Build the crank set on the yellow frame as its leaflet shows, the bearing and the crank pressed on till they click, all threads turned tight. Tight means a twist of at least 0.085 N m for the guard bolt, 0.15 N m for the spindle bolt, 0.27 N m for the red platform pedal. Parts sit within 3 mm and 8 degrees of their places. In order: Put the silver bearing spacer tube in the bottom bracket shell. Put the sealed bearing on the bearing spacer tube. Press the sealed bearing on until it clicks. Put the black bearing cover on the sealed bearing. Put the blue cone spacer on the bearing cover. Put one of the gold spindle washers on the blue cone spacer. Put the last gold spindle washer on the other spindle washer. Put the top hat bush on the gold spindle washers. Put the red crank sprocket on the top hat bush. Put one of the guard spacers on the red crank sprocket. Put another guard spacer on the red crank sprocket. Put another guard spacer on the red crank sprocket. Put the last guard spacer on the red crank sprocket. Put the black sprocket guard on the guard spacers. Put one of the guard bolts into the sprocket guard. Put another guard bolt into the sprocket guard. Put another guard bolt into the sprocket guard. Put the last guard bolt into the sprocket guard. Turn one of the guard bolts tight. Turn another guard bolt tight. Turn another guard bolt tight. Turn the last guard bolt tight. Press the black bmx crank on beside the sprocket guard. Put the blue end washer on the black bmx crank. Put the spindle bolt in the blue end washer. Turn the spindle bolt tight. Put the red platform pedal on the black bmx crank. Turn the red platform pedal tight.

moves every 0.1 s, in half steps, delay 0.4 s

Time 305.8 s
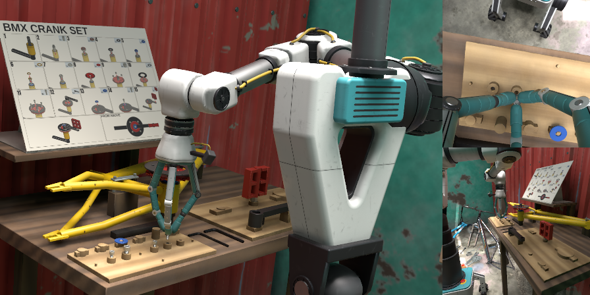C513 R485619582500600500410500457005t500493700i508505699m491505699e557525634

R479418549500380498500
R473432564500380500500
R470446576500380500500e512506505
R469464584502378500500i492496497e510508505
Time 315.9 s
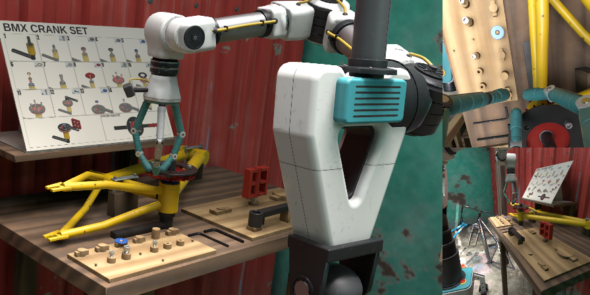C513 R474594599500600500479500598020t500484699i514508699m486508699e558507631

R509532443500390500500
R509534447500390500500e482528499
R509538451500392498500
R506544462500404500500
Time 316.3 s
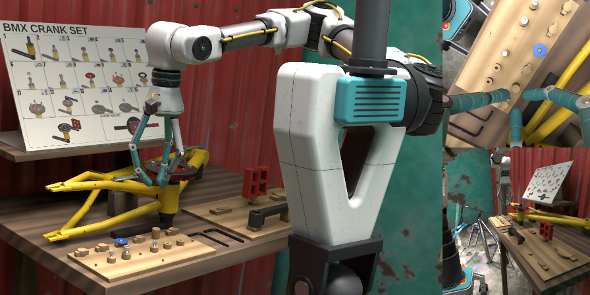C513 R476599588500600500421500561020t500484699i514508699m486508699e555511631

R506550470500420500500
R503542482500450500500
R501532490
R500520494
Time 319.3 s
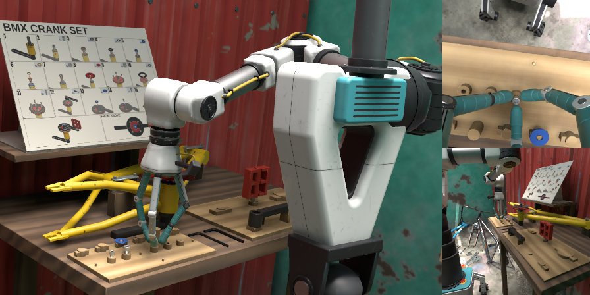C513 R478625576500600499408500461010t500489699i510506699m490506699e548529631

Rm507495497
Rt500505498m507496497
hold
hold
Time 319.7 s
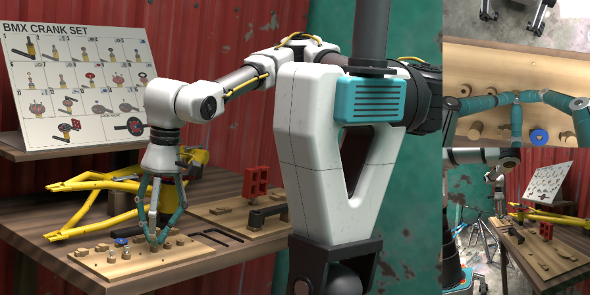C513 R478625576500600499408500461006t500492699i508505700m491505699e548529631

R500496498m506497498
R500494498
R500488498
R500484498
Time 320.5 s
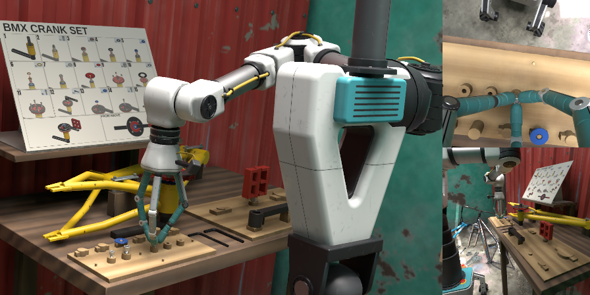C513 R478624576500600499408500461005t500493699i508505699m492505699e548529631

R501426514500420500500
R501426522500402500500e522462503
R502432530500392500500e528470506
R502436538500390500500e532474508
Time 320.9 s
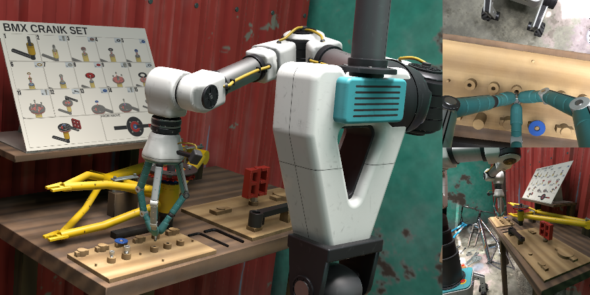C513 R478618576500600500410500457005t500493699i508505699m492505699e549525631

R502440546500388500500i494495497m507497498
R503444552502388500500
R503450556502388500500
R503456560502388500500e535502512
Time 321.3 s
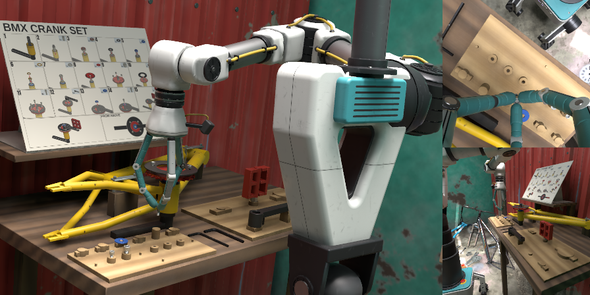C513 R479605580500600500447500415005t500493699i508505699m492505699e553518632

R503464564502388498500e535502512
R506468566502386498500e535506512
R506476568502386498500e533512512
R504482566500388500500t500504499i493497497m506496497e533516512
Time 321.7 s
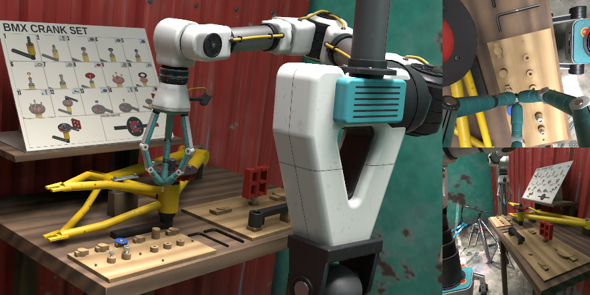C513 R479595589499600500514500401005t500492699i508504699m492506699e559516634

R503492556500388500500e525522511
R500498538502390500500e514520507
R501504520502400500500e508522506
R500504508502418500500e506514504
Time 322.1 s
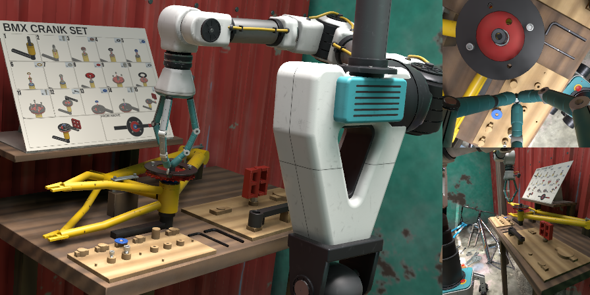C513 R480589602500600500575500434005t500492699i508504699m492506699e565517636

R500502502502448500500
hold
R500500498500494500500
hold
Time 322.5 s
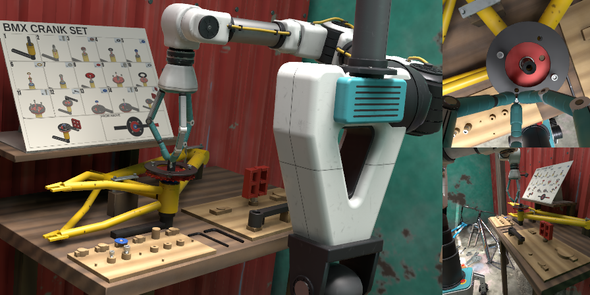C513 R481589610500600500600500502005t500492699i508504699m492505699e568521637

hold
R498498496500492500500
R498500494500484502500
R498500494500480502500
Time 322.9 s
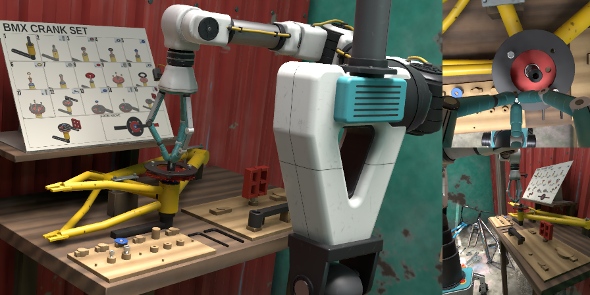C513 R481589611500600501598500518005t500492699i508504699m492505699e568522638

R500500496500480502500
R500500496500478502500
R500502496500480502500
R500504496500486502500
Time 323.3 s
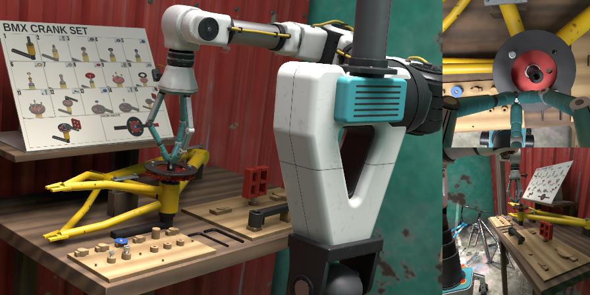C513 R481590611500600500597500522005t500492699i508504699m492505699e568522638

R500506496
R500510496
R500512496
R500512498t500505498i495496498
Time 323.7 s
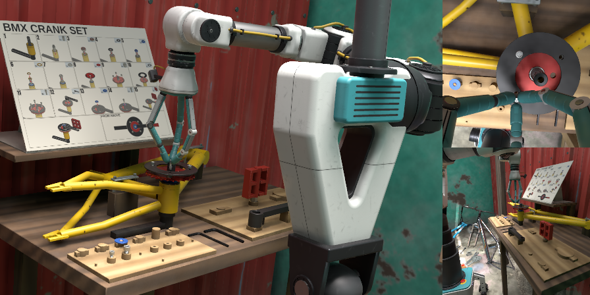C513 R481590611498600500594501535005t500492699i508504699m492505699e569523638

R500512498
R500510498
R500508496
hold
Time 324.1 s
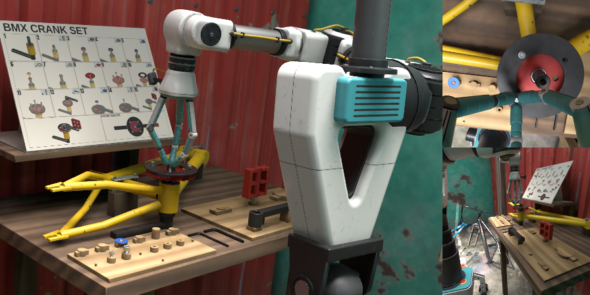C513 R480592610498600500593502538005t500492699i508504699m492505699e569525638

hold
hold
R498498498500542498500e502492500
R498498498500586498500
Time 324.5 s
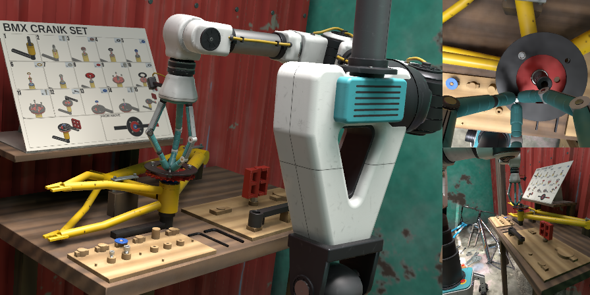C513 R481595610498600500593502538005t500492699i508504699m492505699e569526638

R498498500500616498500i493497498m505495498
R500498498500624498500e498488498
R500498498500626498500
R500498498500626498500
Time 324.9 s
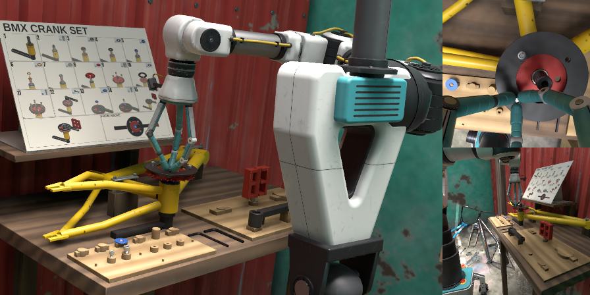C513 R481595610498600500595502532005t500492699i508504699m492505699e569526638

R500498496500624500500e500488498
R500498498500624500500
R500496496500624500500
R500498498500626500500e506488500
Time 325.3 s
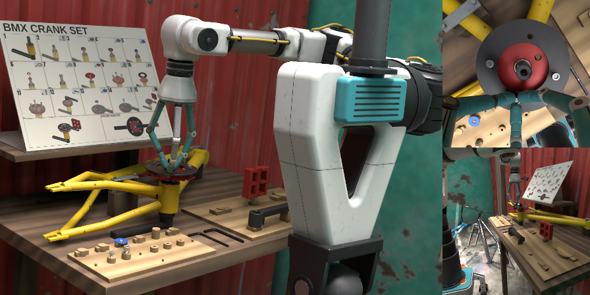C513 R480595611500600500591501459005t500492699i508504699m491505699e568523638

R500498498500626500500
R502498496500626500500
R502498496500624500500e506488500
R500498496500624500500i494498498m507496498
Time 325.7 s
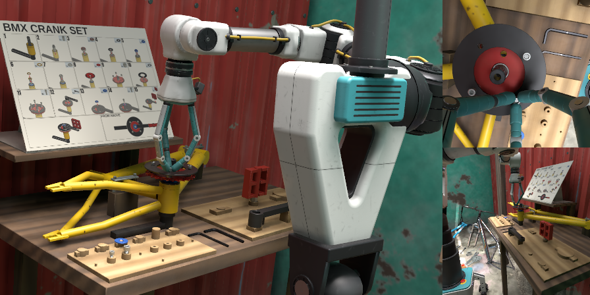C513 R481595611500600500526500404005t500492699i508504699m492505699e568521637

R500498496500624500500
R500496496500626500500e504484498
R500498496500626500500
R500498496500626500500
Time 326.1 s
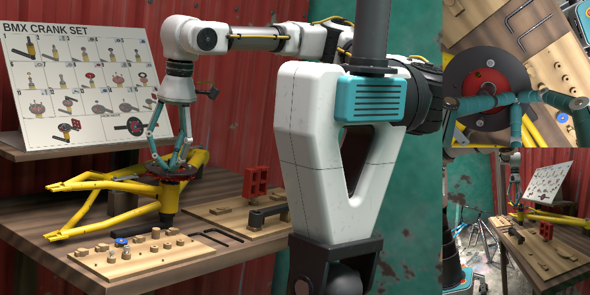C513 R481595611500600500450500413005t500492699i508504699m491505699e568518637

R500498496500624500500e500484496
R500498498500624500500
R500498498500624500500
R500496498500626500500e500484496
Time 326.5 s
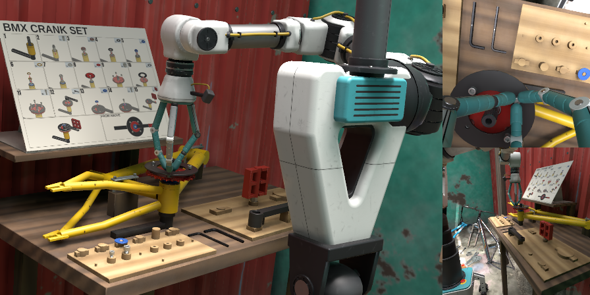C513 R481595611500600500406500465005t500492699i508505699m492505700e568516636

R500498498500626500500t500504499i493496497m507496497
R500498498500626500500
R500498496500624500500e502478494
R498498496500624500500
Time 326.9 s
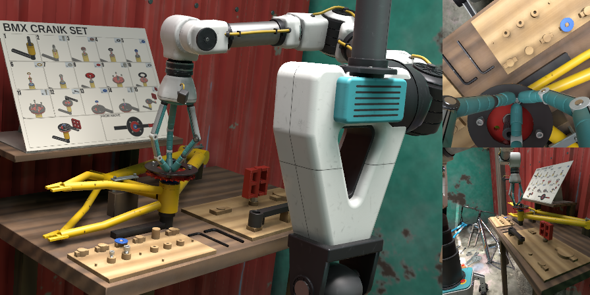C513 R481595610500600500409500541005t500492699i508505699m492505700e568513636

R498498496502626500500
R498498498502626500500i493498497m505495497
R500498498500626500500e498478492
R500496498500618500500
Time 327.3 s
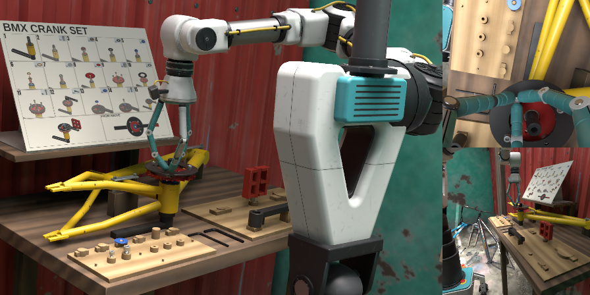C513 R481595610500600500473500596005t500492699i508504699m493505699e568508634

R500496498500582500500
hold
hold
Ri497498499m504499499
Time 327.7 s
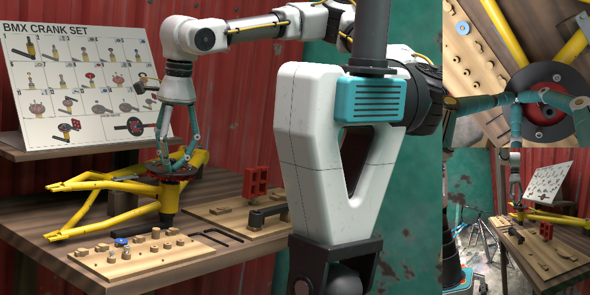C513 R480595611500600500550500587005t500492699i508504699m492504699e567504633

hold
hold
Rt500500499i500499500m501500500
Rt500495500i505503501m496503501
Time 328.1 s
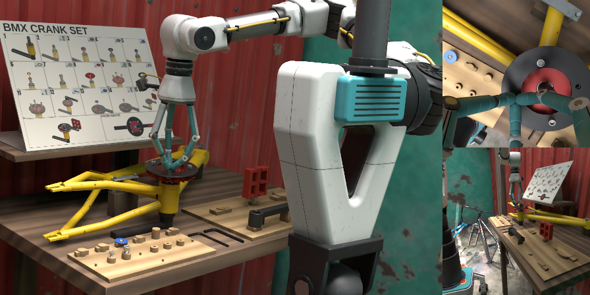C513 R480594610500600500570500571000t500493699i505503697m494502698e567503633

Rt500491501i509505502m492505502
Rt500492501m492506502
Rm495504501
R500496496m498501500
R500490496
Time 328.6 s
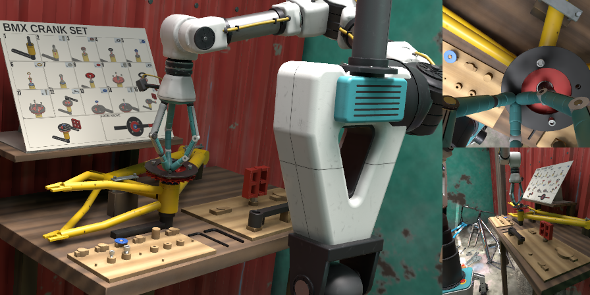C513 R480595611500600500570500571006t500490699i508505698m492504698e567503633

R500482494
R495476482m501500500
R488476467502496500500
R479486445502476500500
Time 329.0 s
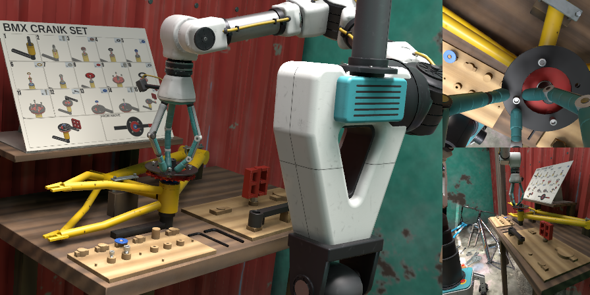C513 R480595611500600500570500571020t500484699i514508699m485509700e567503633

R472496431500448500500
R470506424500420500500e453510489
R470510422500402500500
R470512422500392500500
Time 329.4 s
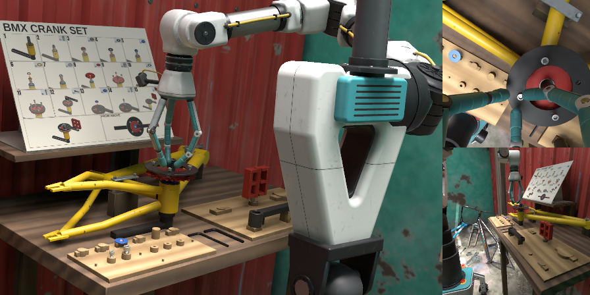C513 R479591607500600500569500572019t500484699i514508699m486508699e565501631

R470514422500390500500
R472518423500388500500
R472520423500388500500e445530483
R472522423500388500500e443528479
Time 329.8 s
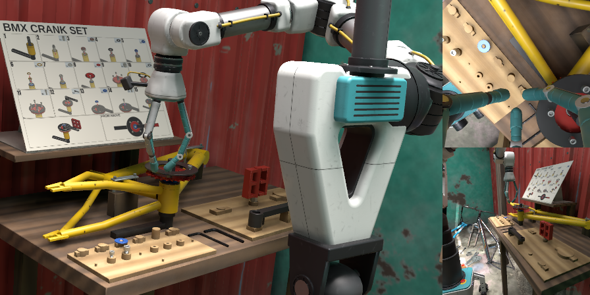C513 R474592594500600501526499597019t500484699i514508699m486508699e555503629

R470524424498388500500e443528477
R472528425498388500500
R474532427500388500500
R474536431500388500500
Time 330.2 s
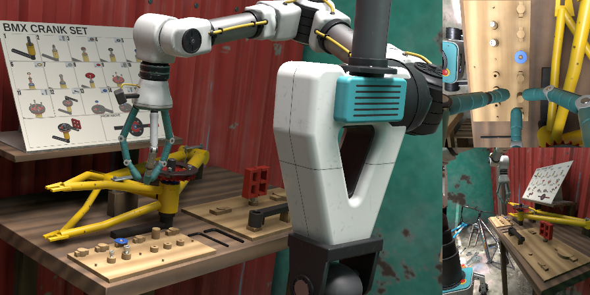C513 R469595582500600501465499594019t500484699i514508699m486508699e548507627

R474540431500392500500
R477548439500402500500
R481554451500420500500e461538476
R490550468500450500500
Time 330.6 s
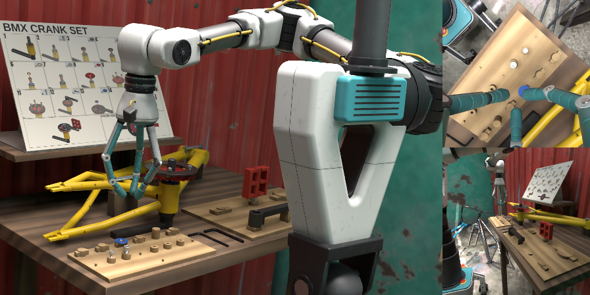C513 R464600569500600500413500548019t500484699i514508699m486508699e537513622

R495538482500476500500
R500524492
R500516496
hold
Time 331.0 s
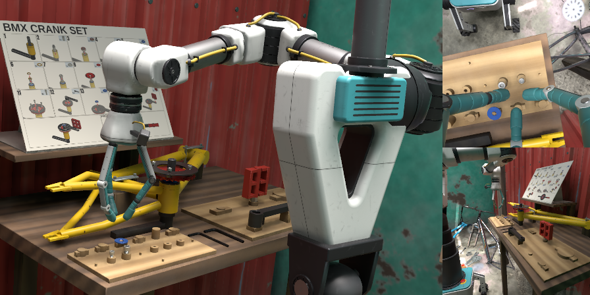C513 R460609558500600500401500488019t500484699i514508699m486508699e528521617

R500502498
hold
hold
R500508498
